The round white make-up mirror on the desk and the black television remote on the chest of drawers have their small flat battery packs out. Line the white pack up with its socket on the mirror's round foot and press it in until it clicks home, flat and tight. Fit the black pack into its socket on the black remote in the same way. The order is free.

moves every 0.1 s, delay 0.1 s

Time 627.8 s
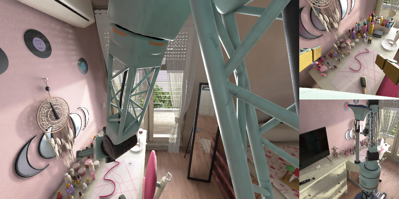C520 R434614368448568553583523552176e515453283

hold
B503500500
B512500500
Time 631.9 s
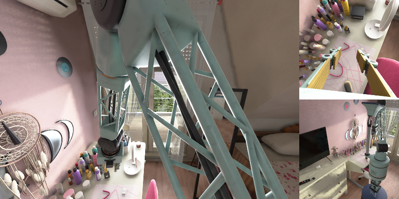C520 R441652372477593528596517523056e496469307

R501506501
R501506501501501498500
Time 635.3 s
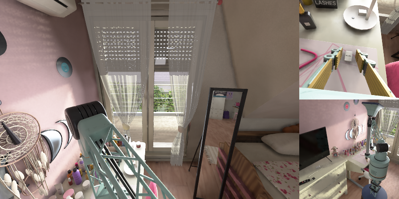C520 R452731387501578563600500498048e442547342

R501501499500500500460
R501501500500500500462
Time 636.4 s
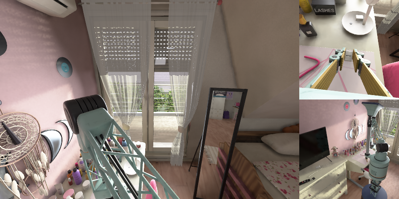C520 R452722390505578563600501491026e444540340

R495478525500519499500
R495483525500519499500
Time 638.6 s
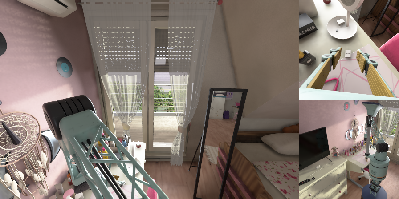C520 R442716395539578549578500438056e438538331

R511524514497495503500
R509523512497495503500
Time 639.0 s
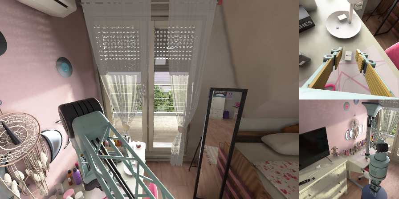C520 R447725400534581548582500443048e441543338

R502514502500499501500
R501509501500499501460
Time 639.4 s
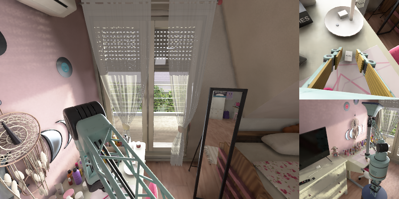C520 R447731401532581548583500444048e441547341

R500500500500500500460
R500500500500500500469
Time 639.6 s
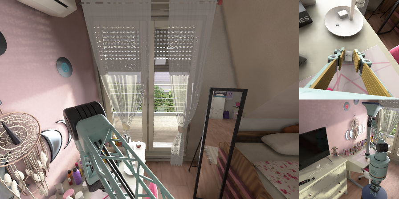C520 R447731401533581548583500444025e441548342

hold
hold
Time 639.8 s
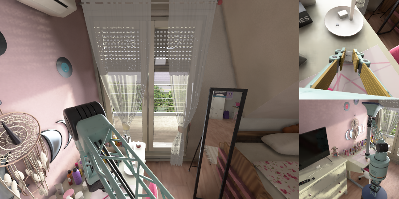C520 R447731401533581548583500444025e441548342

hold
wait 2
R499488501
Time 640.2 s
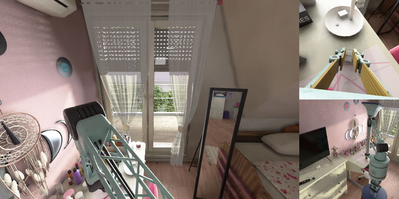C520 R447731401533581548583500444024e441548342

R499476504500502500500
R499468510500507500500
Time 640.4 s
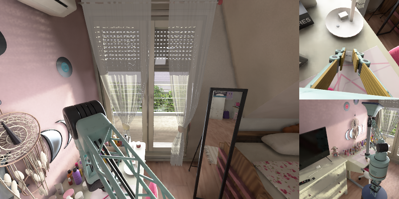C520 R447728402533581549583500444024e442546341

R499468518500513499500
R500469528501518498500
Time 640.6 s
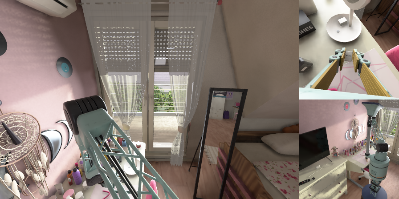C520 R447721404535581546579501439024e444541340

R500472533501522498500
R500479535502522498500
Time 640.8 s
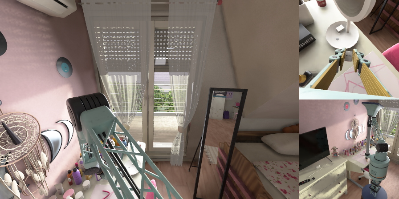C520 R447714411543581541569500428024e446538342

R500486534502521498500
R500492532502518499500
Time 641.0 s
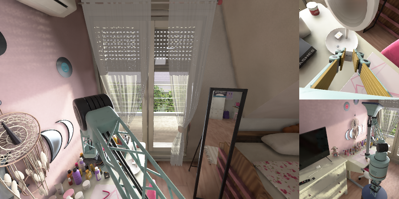C520 R447710418550580532555499417024e449540345

R500497531502517499500
R500501530503516498500
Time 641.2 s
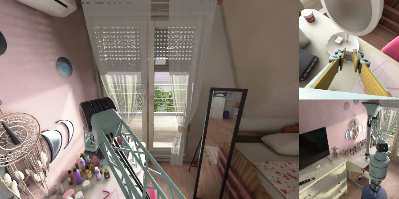C520 R447708425554580525543499410024e450545350

R499505529502514498500
R499507527502513498500
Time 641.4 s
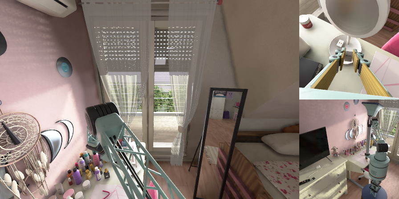C520 R447708431558579518531499405024e451553354

R500509526502512499500
R502512525502510499500
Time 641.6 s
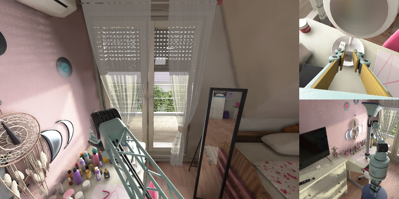C520 R446709437561579512521498402024e452562359

R504514523502509499500
R508516520502507499500
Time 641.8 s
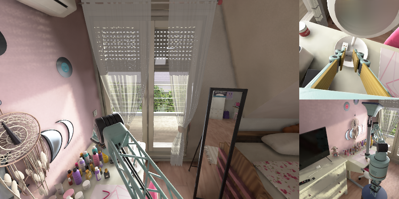C520 R447712442562578507513498401024e453571363

R513518517502505499500
R515517511
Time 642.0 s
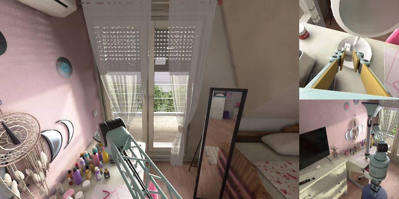C520 R449715446563578504508499400024e455579366

R513513505
R508507501
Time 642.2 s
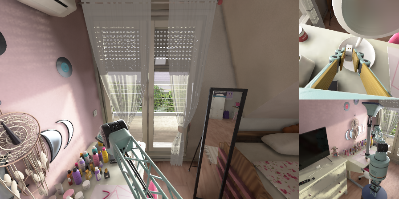C520 R452719448563578503506499400024e457584368

hold
hold
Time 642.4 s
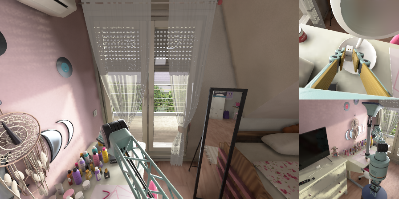C520 R453720448563578505507500400024e457584369

R508502500
R516505501
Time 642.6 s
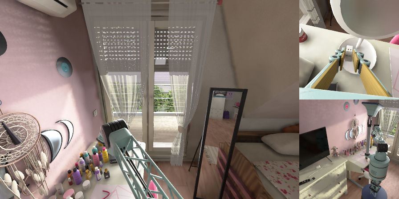C520 R453720448563578505507500400024e457583369

R520506501500499500500
R519505500500498500500
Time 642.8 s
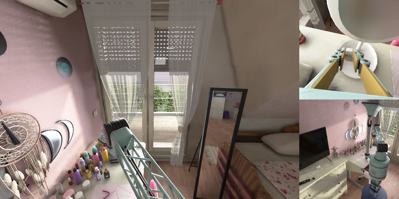C520 R458721448563578505507500400024e458582369

R515506500
R509507501
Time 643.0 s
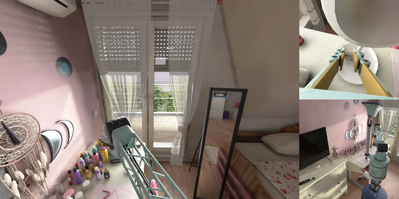C520 R462723448563578506509501400024e460580370

R504507500
R501505500
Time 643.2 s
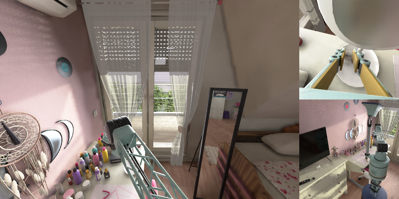C520 R463724448563578506509500400024e461580371

R500504500
R500504500
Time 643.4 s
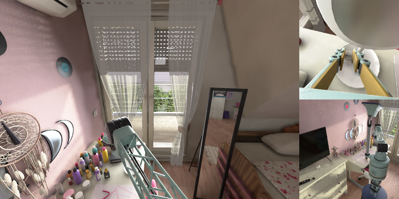C520 R463725448563577506509500400024e461581371

R500505500
R500506500
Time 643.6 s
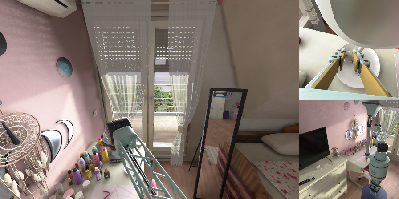C520 R463726448563577506509500400024e461582371

R500508500
R501511500
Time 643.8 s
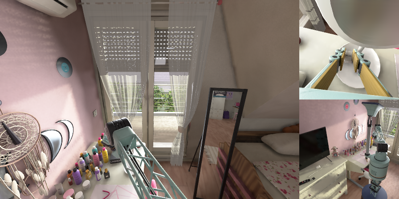C520 R463726449563577506509501400024e461583372

R501515500
R501517500
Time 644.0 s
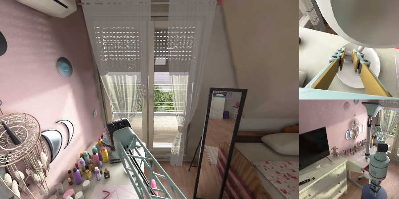C520 R463727449563577506509501400024e461583372

R501517500
R501516500
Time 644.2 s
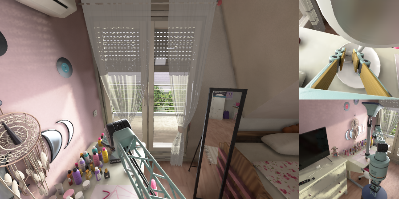C520 R463727449564577506509500400025e460585372

R501510500
R501505500
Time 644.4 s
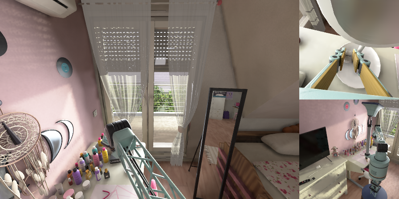C520 R463727449564577506509500400024e460585372

R501499500
R501495500
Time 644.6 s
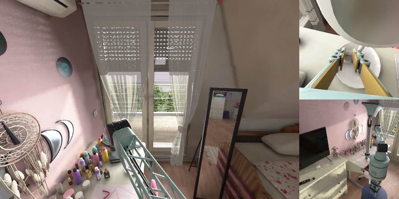C520 R463727448564577506509500400024e461584371

R500494500
hold
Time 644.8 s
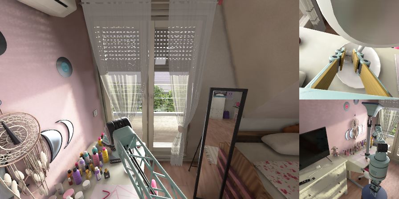C520 R463726448563577507509501400024e461582371

R500497500499500500500
R500498500
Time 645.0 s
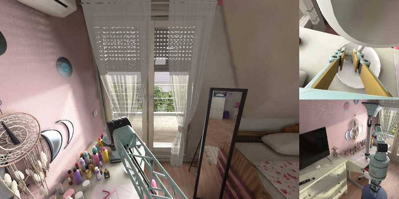C520 R463726448563578506509501400024e461581371

hold
hold
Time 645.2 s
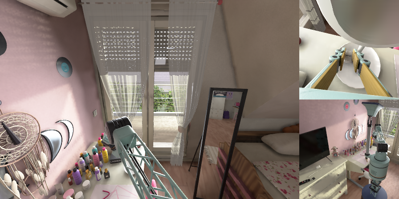C520 R463725448563578506509500400024e461581371

hold
R500501500
R500503500500500500510
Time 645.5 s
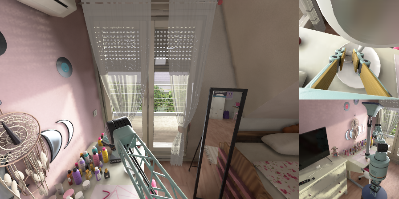C520 R463725448563578506509501400024e461581371

R500502500500500500508
hold
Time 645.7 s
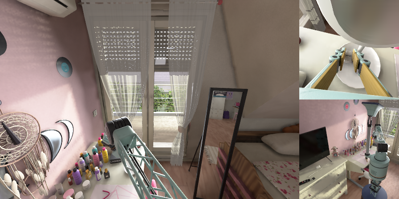C520 R463726448563578506509501400024e461582371

R500499500499500500500
R499499500
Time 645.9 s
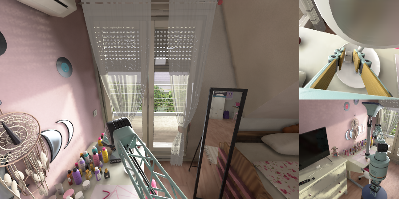C520 R463726448563578506509501400033e461582371

R493493499
R485483498
